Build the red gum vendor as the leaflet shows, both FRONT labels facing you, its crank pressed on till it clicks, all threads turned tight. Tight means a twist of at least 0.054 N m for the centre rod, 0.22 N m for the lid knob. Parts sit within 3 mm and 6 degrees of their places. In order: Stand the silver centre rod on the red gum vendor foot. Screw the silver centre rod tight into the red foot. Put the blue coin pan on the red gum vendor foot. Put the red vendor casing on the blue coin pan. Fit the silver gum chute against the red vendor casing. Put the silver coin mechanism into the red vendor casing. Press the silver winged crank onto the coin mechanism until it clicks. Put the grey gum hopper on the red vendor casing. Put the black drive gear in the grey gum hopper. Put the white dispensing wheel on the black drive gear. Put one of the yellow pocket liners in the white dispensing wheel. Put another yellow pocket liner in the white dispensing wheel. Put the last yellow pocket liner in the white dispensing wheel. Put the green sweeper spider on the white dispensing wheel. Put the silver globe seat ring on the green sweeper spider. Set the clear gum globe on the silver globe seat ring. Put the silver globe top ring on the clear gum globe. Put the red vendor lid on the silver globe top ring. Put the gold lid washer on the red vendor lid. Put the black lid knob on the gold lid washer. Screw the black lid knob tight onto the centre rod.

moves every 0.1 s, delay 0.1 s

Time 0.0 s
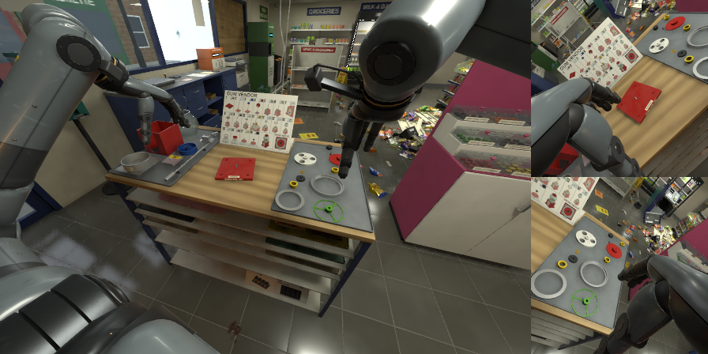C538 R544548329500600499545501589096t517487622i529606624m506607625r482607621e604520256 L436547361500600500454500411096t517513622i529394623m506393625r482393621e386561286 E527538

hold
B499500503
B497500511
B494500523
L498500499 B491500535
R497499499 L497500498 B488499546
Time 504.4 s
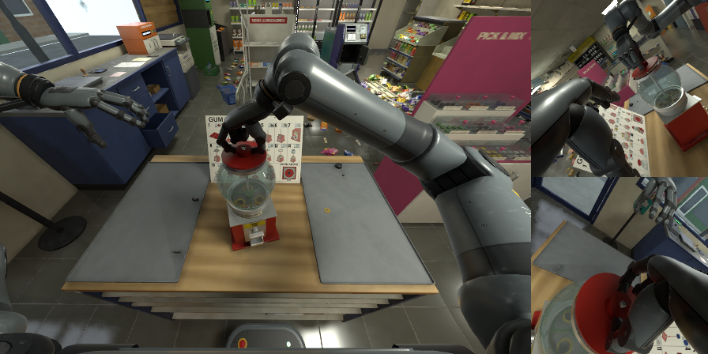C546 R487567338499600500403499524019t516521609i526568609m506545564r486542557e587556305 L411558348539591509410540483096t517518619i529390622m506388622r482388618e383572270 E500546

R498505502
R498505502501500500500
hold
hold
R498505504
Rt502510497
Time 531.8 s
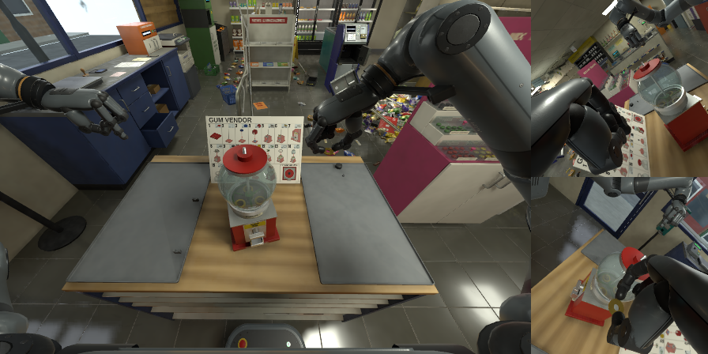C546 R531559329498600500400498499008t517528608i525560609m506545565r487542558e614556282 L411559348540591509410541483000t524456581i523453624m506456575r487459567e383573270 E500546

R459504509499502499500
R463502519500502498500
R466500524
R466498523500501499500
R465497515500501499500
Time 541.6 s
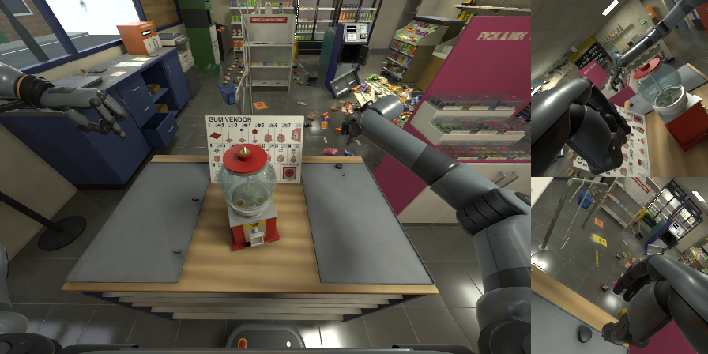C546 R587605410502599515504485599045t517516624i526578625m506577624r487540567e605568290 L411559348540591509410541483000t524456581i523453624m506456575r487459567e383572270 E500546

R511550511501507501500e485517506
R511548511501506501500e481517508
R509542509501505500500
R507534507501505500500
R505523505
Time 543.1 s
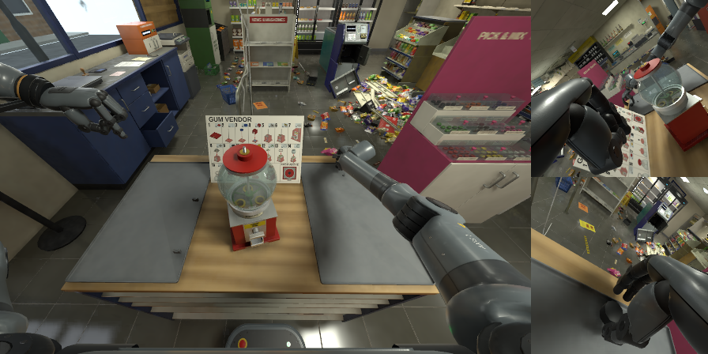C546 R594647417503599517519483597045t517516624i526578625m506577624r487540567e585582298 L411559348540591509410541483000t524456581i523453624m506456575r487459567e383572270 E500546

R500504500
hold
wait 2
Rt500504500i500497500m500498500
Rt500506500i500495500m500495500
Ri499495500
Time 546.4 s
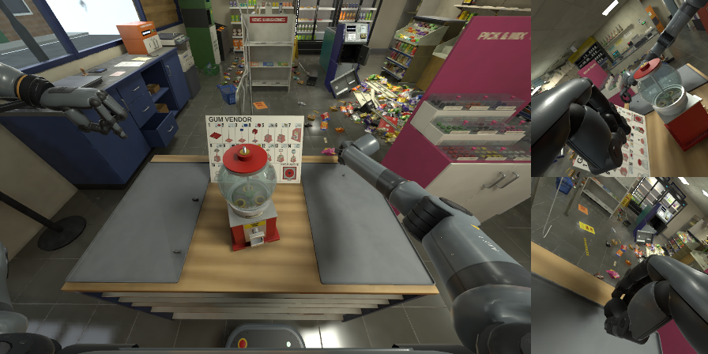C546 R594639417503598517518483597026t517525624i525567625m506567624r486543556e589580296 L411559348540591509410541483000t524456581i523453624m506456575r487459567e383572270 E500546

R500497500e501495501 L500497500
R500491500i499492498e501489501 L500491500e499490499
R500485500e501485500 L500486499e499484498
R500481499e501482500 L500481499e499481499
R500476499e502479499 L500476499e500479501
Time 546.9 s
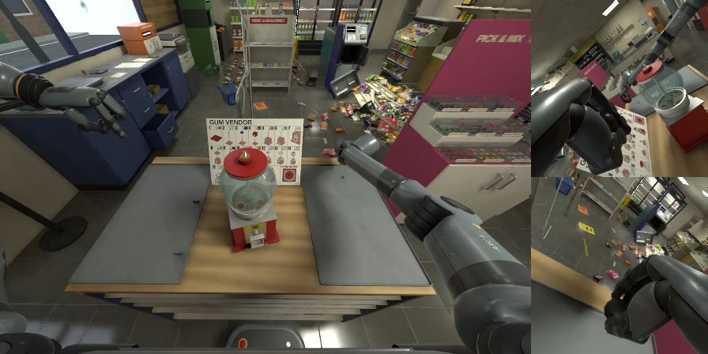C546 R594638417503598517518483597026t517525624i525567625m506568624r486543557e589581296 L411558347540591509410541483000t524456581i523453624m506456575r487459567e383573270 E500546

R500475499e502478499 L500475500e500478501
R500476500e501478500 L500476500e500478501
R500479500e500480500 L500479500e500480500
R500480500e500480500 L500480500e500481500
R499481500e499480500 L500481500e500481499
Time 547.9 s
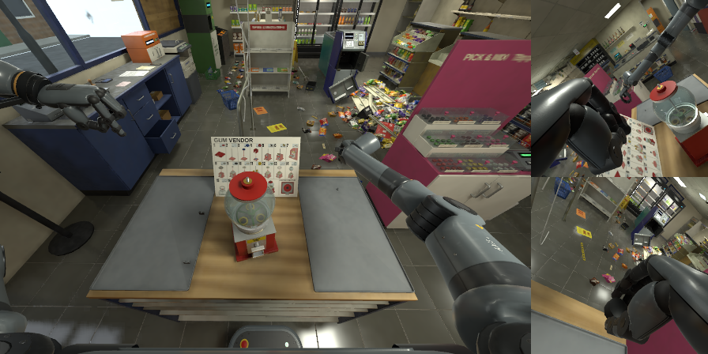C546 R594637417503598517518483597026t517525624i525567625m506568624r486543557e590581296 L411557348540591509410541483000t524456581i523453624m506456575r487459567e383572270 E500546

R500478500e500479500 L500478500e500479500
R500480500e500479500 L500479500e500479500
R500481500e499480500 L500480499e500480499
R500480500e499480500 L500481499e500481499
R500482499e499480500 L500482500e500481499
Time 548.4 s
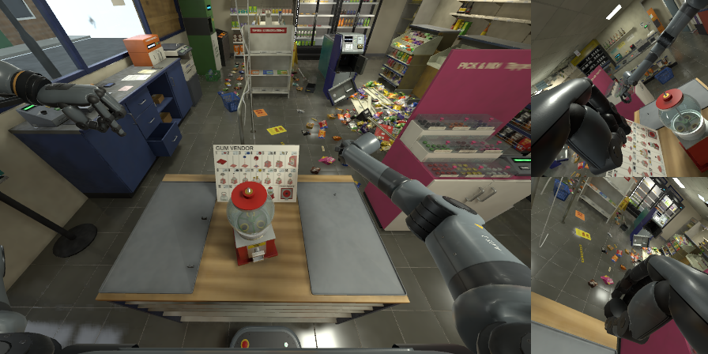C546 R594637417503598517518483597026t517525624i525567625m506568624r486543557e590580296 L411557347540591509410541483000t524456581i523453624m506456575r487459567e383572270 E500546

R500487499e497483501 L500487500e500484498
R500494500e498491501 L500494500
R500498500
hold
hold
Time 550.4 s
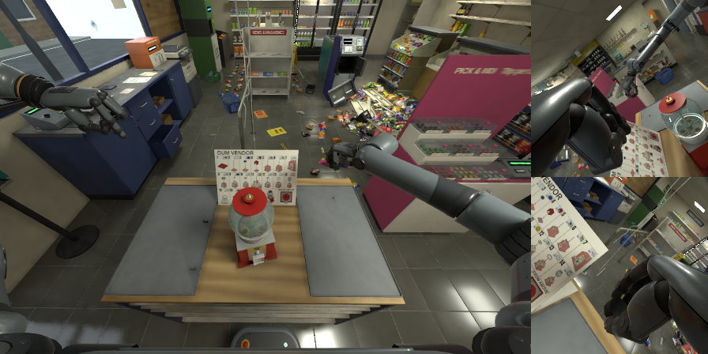C546 R571623389495598517458483589025t518525624i525567625m506567624r486543557e615570277 L411559348540591509410541483000t524456581i523453624m506456575r487459567e383572270 E500546

R477486478499482500500
R477485479500481500500
R477486478500481500500t501515496
R477486478499481500500
R477486478499481500500
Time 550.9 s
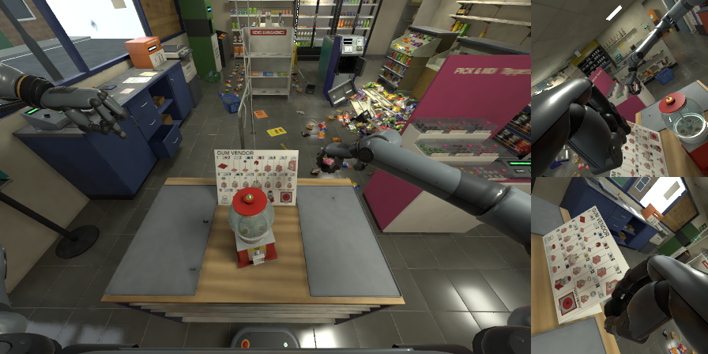C546 R559616377491599514430483570025t518525624i525567624m506567624r486543557e618564274 L411559348540591509410541483000t524456581i523453624m506456575r487459567e383572270 E500546

R476487479499481500500
R477488481499482500500
R477489484499482500500
R477490485500482500500
R477490486500482500500
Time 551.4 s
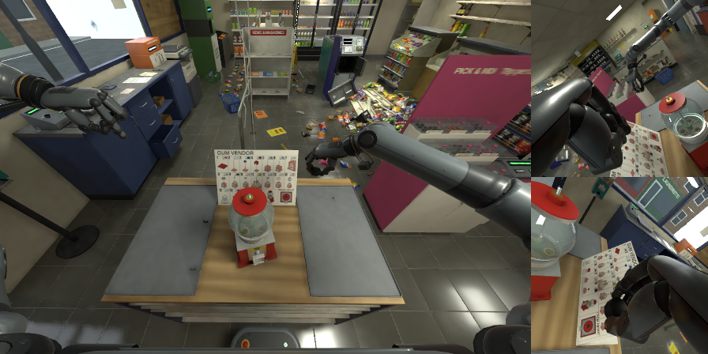C546 R546609366487599510410484542025t517525624i525567624m506567624r486543557e618563275 L411559348540591509410541483000t524456581i523453624m506456575r487459567e383572270 E500546

R477491486499482500500
R477490487499481500500
R476490487500481500500
R477492488500482499500e488499516
R478493489499483499500
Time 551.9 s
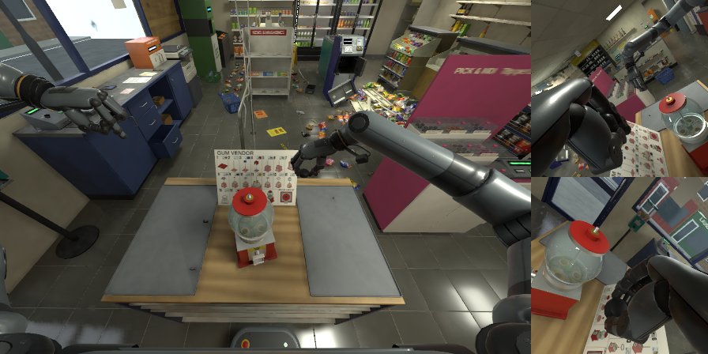C546 R533604358485599506401485508025t517525624i525567624m506567624r486543557e613565282 L411559348540591509410541483000t524456581i523453624m506456575r487459567e383572270 E500546

R478492490499483500500
R478493491500482500500
R477494492500482499500
R477495492499482499500
R476494493500482500500
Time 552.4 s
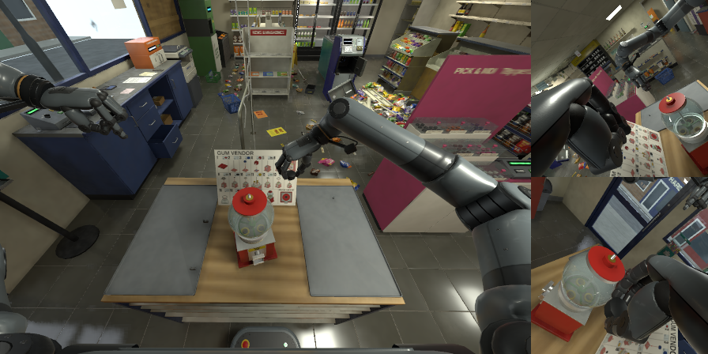C546 R520601353486599500404486474025t517525624i525567624m506567624r486543557e604565292 L411559348540591509410541483000t524456581i523453624m506456575r487459567e383572270 E500546

R476494494500482500500
R477494493500482499500
R477495492500483499500
R476497491500486499500
R474497487500489500500t500515496e481496511
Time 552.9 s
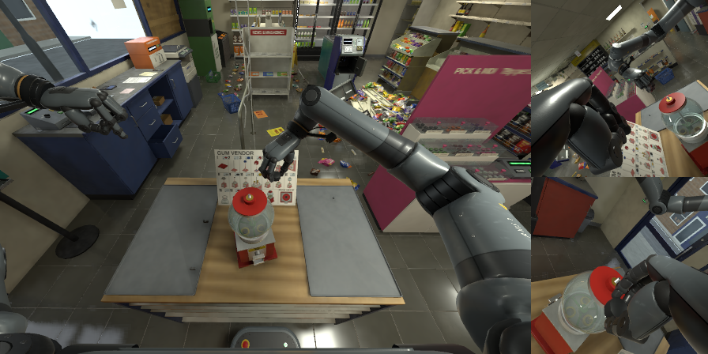C546 R507598349487599495418487444025t517525624i525567624m506567624r486543557e590565302 L411559348540591509410541483000t524456581i523453624m506456575r487459567e383572270 E500546

R472498483500493500500
R470500479500496500500
R472501479500498500500
R477502482
R484501488
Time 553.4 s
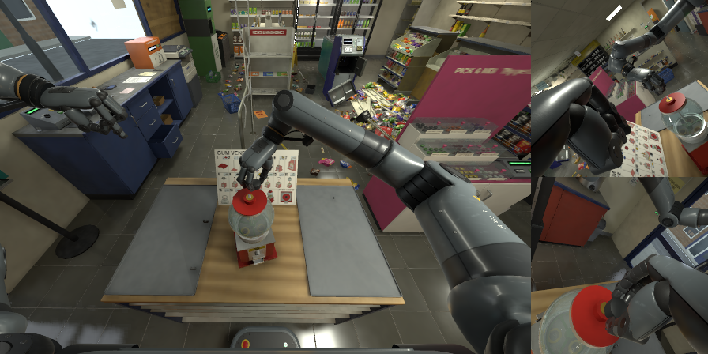C546 R492598339489599494424487436025t516525623i525567624m506567624r486543557e582565306 L411558348540591509410541483000t524456581i523453624m506456575r487459567e383572270 E500546

R491501493
R497500497
R500500499
hold
Rt503516496
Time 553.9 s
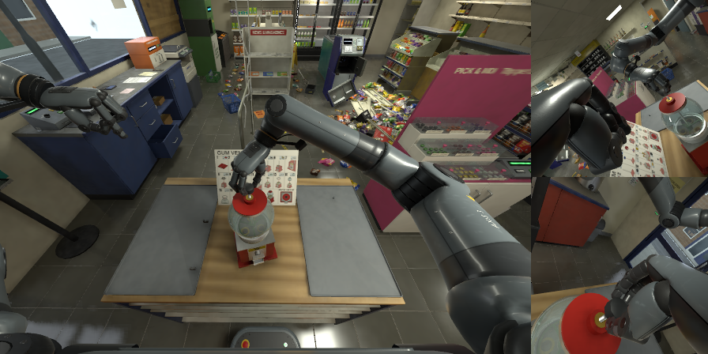C546 R488598336488599494424487436025t516525623i525567624m506567624r486543557e580566306 L411558348540591509410541483000t524456581i523453624m506456575r487459567e383572270 E500546

hold
R500503499
R500506499501500501500
R501506499502500501500
R501506500
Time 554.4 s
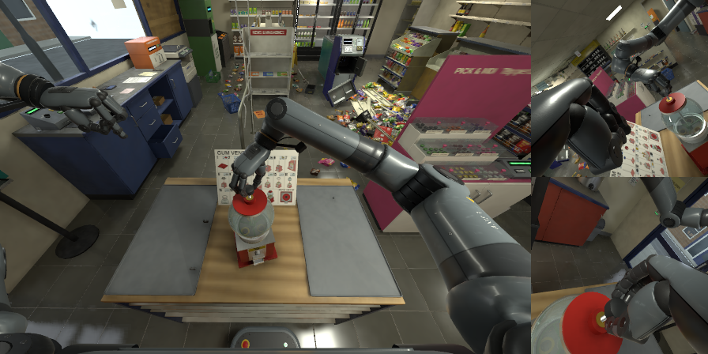C546 R488600336487599495424487436025t517525624i525567624m506567624r486543557e580567306 L411559348540591509410541483000t524456581i523453624m506456575r487459567e383572270 E500546

hold
hold
hold
R500503499501500500500
R501506499
R501505500501500500500
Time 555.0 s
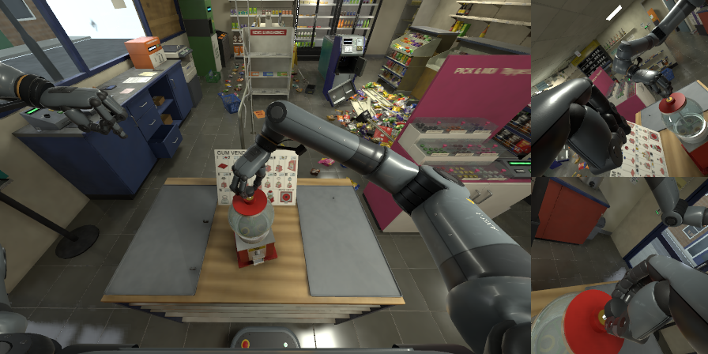C546 R488602336487599496424488436025t517525624i525567624m506567624r486543557e581568305 L411559348540591509410541483000t524456581i523453624m506456575r487459567e383572270 E500546

hold
hold
hold
R500503499
R500505499
R500504500
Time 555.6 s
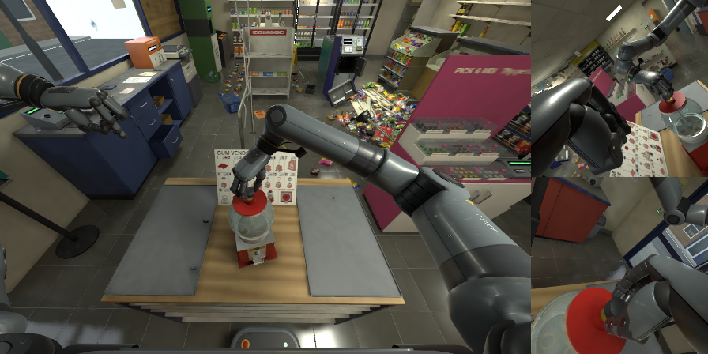C546 R488604336487599497424489436025t517525624i525567624m506567624r486543557e581569305 L411558348540591509410541483000t524456581i523453624m506456575r487459567e383572270 E500546

hold
hold
hold
R500501500500512500500e513498495
R500501499500525500500
R501501499501534500500
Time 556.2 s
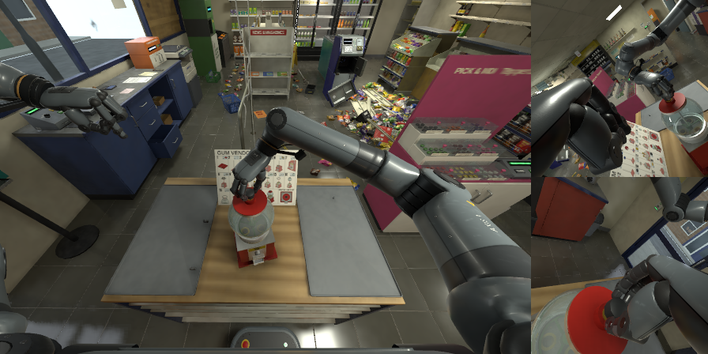C546 R488604336487599498420489441025t517525624i525567624m506567624r486543557e584569304 L411559348540591509410541483000t524456581i523453624m506456575r487459567e383572270 E500546

R501501499501540500500
R500502499501542500500
R499502500501541500500
R499501499501541501500
R499501499501542501500
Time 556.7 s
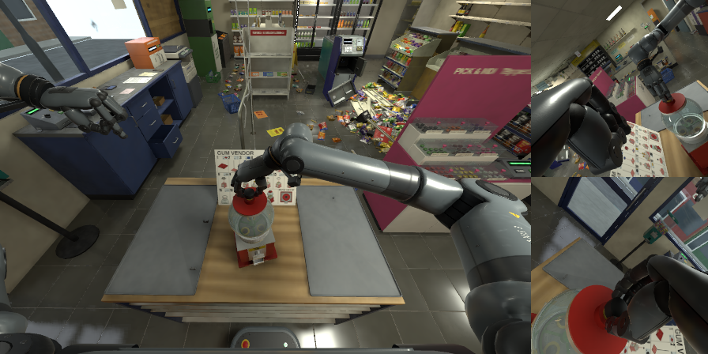C546 R488605336491599507401490508025t517525624i525567624m506567624r486543557e598568296 L411558348540591509410541483000t524456581i523453624m506456575r487459567e383572270 E500546

R499501500501542501500
R499500500501542501500
R499500500501542501500
R499500500501541500500
R499500500501536500500
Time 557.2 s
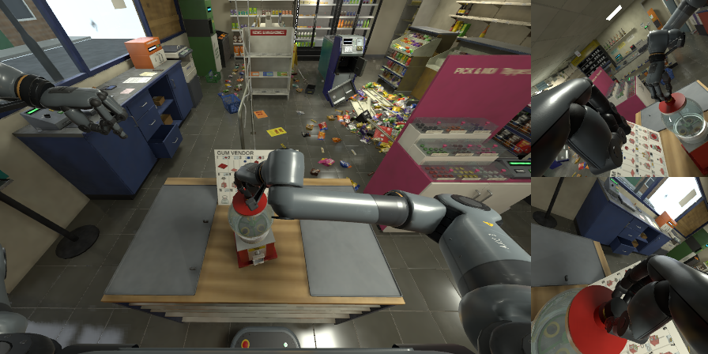C546 R488605336497599512436489576025t517525623i525567624m506568624r486543557e593578295 L411559348540591509410541483000t524456581i523453624m506456575r487459567e383572270 E500546

R499500500501530500500
R500499500501517500500
R500500500501506499500
hold
hold
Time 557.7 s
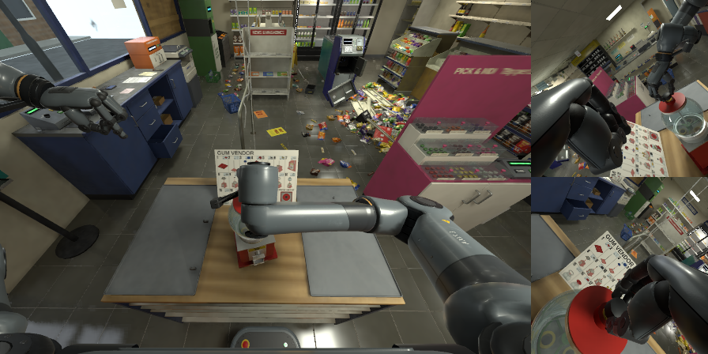C546 R488605336503599513473488596025t516525623i525567624m506568624r486543557e581583299 L411559348540591509410541483000t524456581i523453624m506456575r487459567e383572270 E500546

Rt502512497i500494499m500495499
Rt501504500i500498500m500498500
Rt500499500i500501500m500501500
Rt500499500i500501500
Rt500498500i500502500m500502500
Rt500498500i500502500m500502500
Rt500494500i501506500m500506500r500499502
Rr500499505
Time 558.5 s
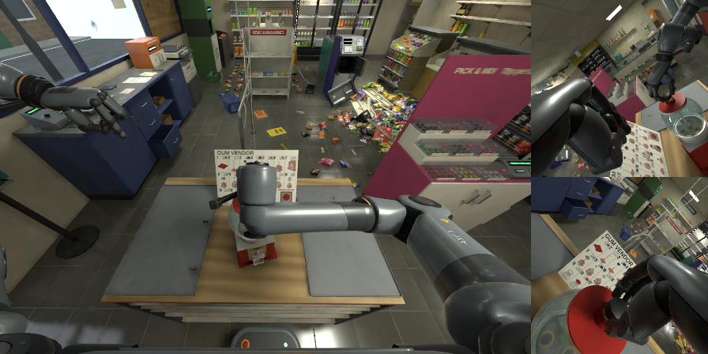C546 R488605336504599513473488596031t516522624i526570625m506571624r486543557e581583299 L411559348540591509410541483000t524456581i523453624m506456575r487459567e383572270 E500546

Rr500497507
Rt501499500i500502500r500498507
R500499500499498500500r500499505
R501500500498485500500
R501500500497470499500
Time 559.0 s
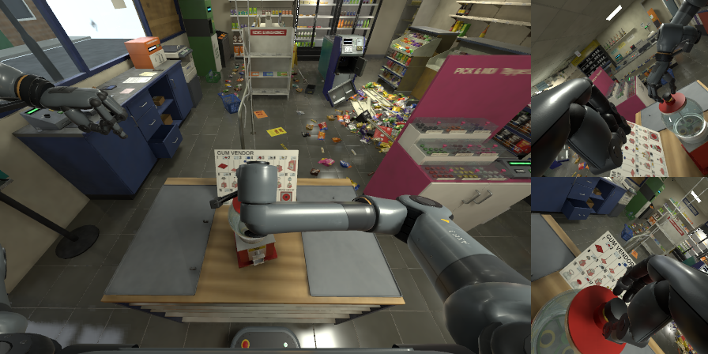C546 R487605336503599512469489594041t517518624i526575625m506575624r487540565e581583299 L411559348540591509410541483000t524456581i523453624m506456575r487459567e383572270 E500546

R502500500495460498500r500500501
R502500500494453498500
R502500501495450498500
R501500502496449497500
R499499501496449496500
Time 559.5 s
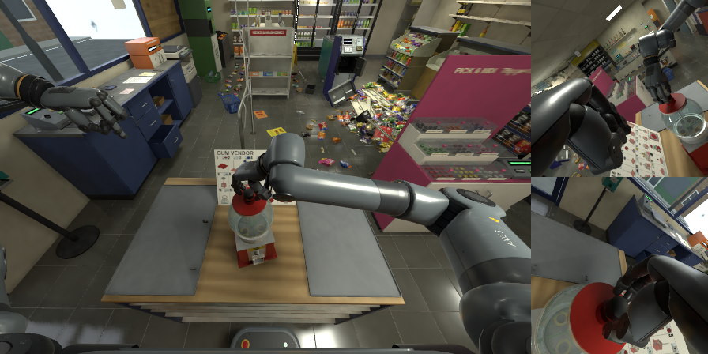C546 R488605336501600506409498541041t517518624i526575625m506575624r487540567e594574296 L411558348540591509410541483000t524456581i523453624m506456575r487459567e383572270 E500546

R498498501497449496500
R498498500498449495500
R499498499499449495500
R500498499500449495500
R501499499501449495500
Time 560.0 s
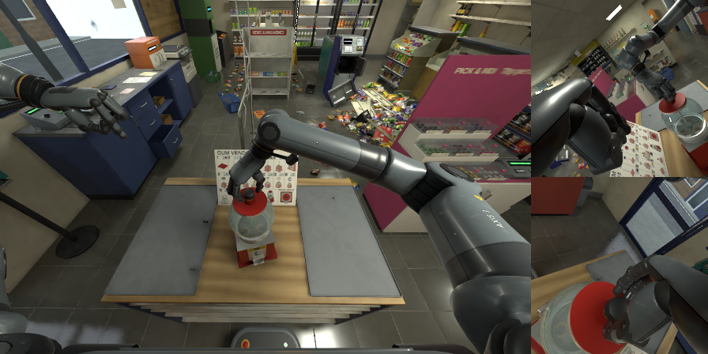C546 R488605336505600506414507449041t517518624i526575625m506575624r487540567e583565305 L411559348540591509410541483000t524456581i523453624m506456575r487459567e383572270 E500546

R500499498502449495500
R500499498503450496500
R500499499503456497500e473483507
R501499499503464498500t500503500i500497500m500497500e482474506
R502499499502479498500t500505500i500495500m500495500
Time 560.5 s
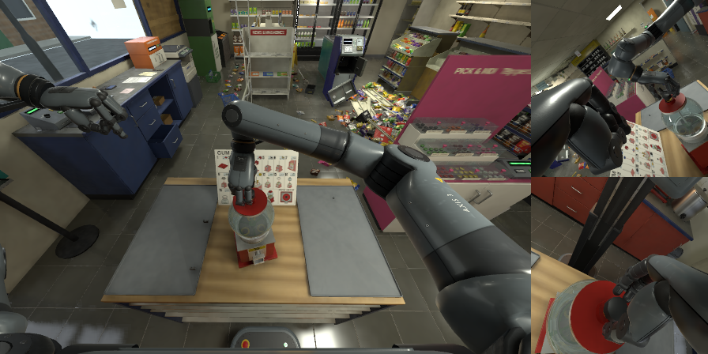C546 R488604336501599516487516402041t517518624i526575625m506575624r487540567e565559311 L411559348540591509410541483000t524456581i523453624m506456575r487459567e383572270 E500546

Rt500505500i500495500
R501500500t500505500i500495500m500495500
Rt500501500i499495500m500495500
Rt500499500i500495500m500495500
Rt500501500i500499500m500500499
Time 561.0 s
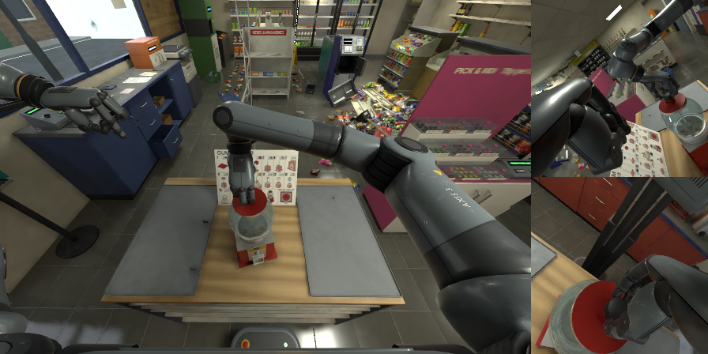C546 R488604336501599517499517401030t517522624i525569625m506568625r487540567e561555312 L411558348540591509410541483000t524456581i523453624m506456575r487459567e383572270 E500546

Rt501509498i500497499m500498499r500500499
Rt501517496i500494498m500496498r500500497
Rt502520495i499491498m500492498
R500500500500502500500r500500497
R500500499501515500500i499490497m500492497r500500497e510497499
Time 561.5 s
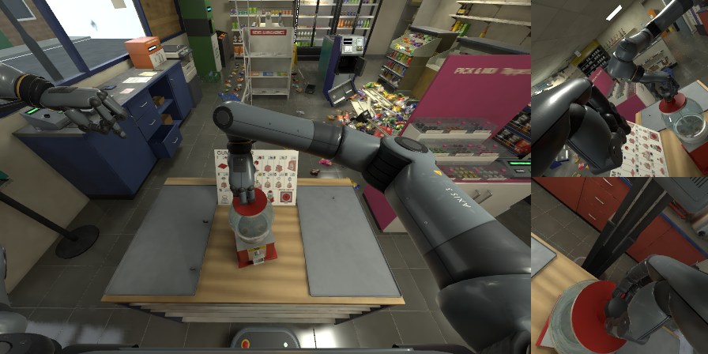C546 R488604336501599517498517401026t517525623i525568625m506567624r487540564e562555312 L411559348540591509410541483000t524456581i523453624m506456575r487459567e383572270 E500546

R499500499501531500500m500492497r500500497
R499500500501543501500r500500497
R499500500501550501500i499491498r500500497
R499500500501552500500e532500492
R499500501500553500500r500501498
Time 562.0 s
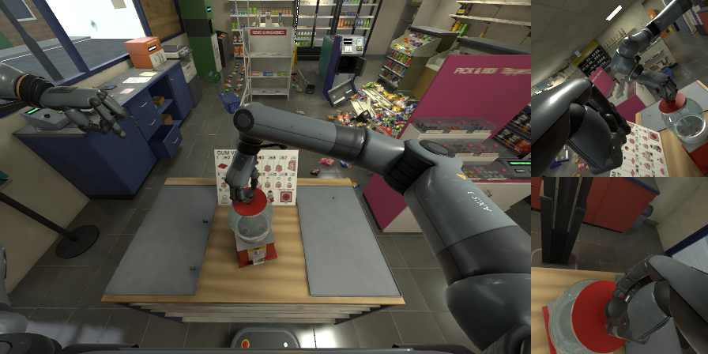C546 R488604336512598513434518427026t517525623i525567624m506567624r487540559e572556310 L411558348540591509410541483000t524456581i523453624m506456575r487459567e383572270 E500546

R499501501501553501500e531493490
R499501501501553501500
R499501502501553500500r500501499
R500501502501553500500
R500501502501553500500
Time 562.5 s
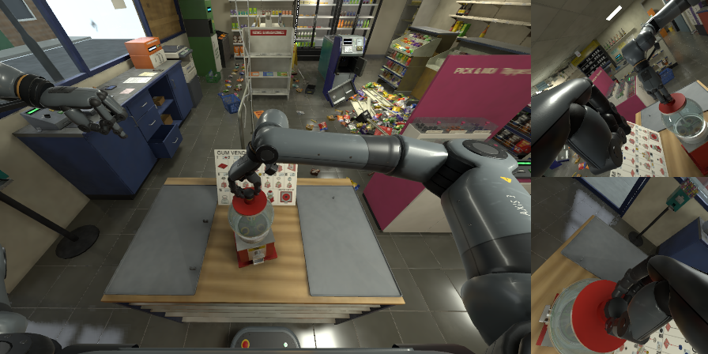C546 R487604336518598497403518517026t516525623i525567625m506567624r487542558e586552306 L411558348540591509410541483000t524456581i523453624m506456575r487459567e383572270 E500546

R500501502501553500500
R500500502501554500500
R501500502501554500500
R501500502501553500500
R501500501501552500500e475501510
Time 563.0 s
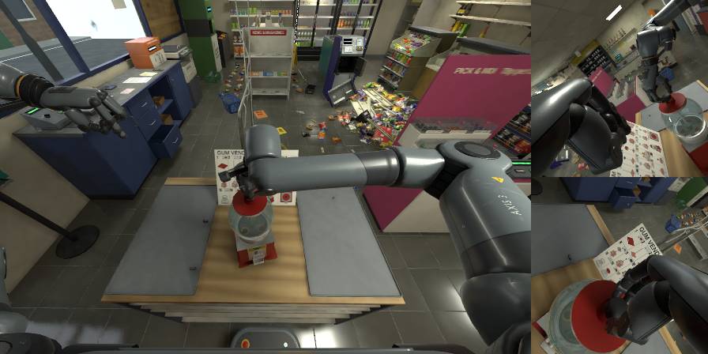C546 R487604336506598484463518591026t516525623i525567625m506567624r487542557e586553306 L411558348540591509410541483000t524456581i523453624m506456575r487459567e383572270 E500546

R501500501500546499500
R501500501500538499500
R501499501500522499500
R500499500500508499500
hold
